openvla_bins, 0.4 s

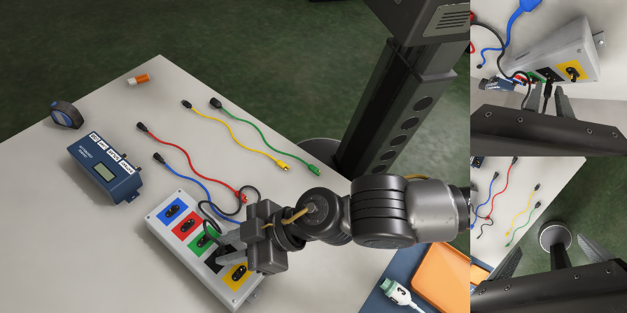R 23 -388 694, -3 60 80, -22 -79 58, 110. L -20 170 592, -74 39 55, 0 81 -58, 26. Camera 660, 3 -60 -80

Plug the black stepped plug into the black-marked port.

128 128 128 128 128 128 255 127 126 126 128 95 81 50
